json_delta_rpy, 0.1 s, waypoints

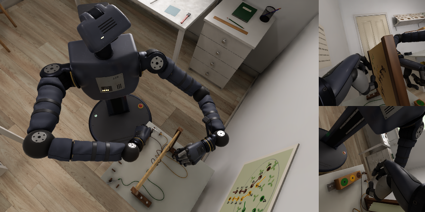R 375 105 855, 3 37 -93, -95 30 9, 9, tips 17 30 106, 18 64 108, 7 43 74, -10 40 66, -22 39 60. L 517 189 969, -11 -81 -57, -41 56 -72, 8, tips 18 -30 106, 18 -63 108, 6 -43 74, -10 -40 66, -21 -39 60. Base. Camera 645 14 1791, -40 20 -89, 28 96 9

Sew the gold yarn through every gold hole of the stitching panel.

{"right": {"position": {"x": -6.2, "y": 26.3, "z": -20.1}, "rotation": {"roll": -13.4, "pitch": -0.6, "yaw": -12.9}, "thumb": {"thumb_x": 0.0, "thumb_y": -0.2, "thumb_z": 0.0}, "index": {"index_x": 0.0, "index_y": 0.1, "index_z": 0.0}, "middle": {"middle_x": 0.0, "middle_y": 0.1, "middle_z": -0.6}, "ring": {"ring_x": 0.0, "ring_y": 0.1, "ring_z": -0.3}, "little": {"little_x": 0.3, "little_y": -0.1, "little_z": 0.0}}, "left": {"position": {"x": -0.2, "y": 0.6, "z": 0.0}, "rotation": {"roll": 0.1, "pitch": -0.1, "yaw": 0.0}, "thumb": {"thumb_x": 0.0, "thumb_y": 0.2, "thumb_z": 0.0}, "index": {"index_x": 0.0, "index_y": 0.2, "index_z": -0.1}, "middle": {"middle_x": -0.1, "middle_y": -0.3, "middle_z": -0.4}, "ring": {"ring_x": 0.0, "ring_y": -0.3, "ring_z": -0.4}, "little": {"little_x": 0.0, "little_y": -0.2, "little_z": 0.4}}}
